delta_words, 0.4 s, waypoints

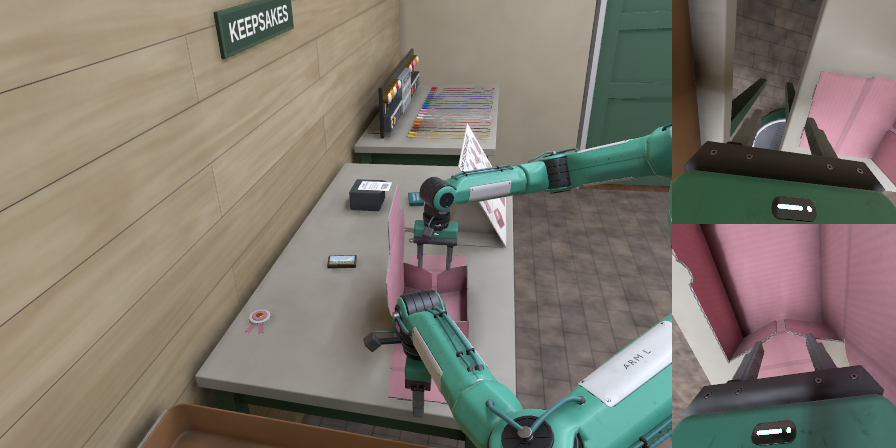R 204 771 1203, -3 100 1, -98 -3 21, 62. L 103 797 763, -1 100 0, 22 0 98, 64. Base. Camera 861, -4 46 89, 100 8 0

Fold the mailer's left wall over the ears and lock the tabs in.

R right 1 down 10 tipaway 0 open 1 L left 1 down 3 near 3 tipaway 0 B500500500
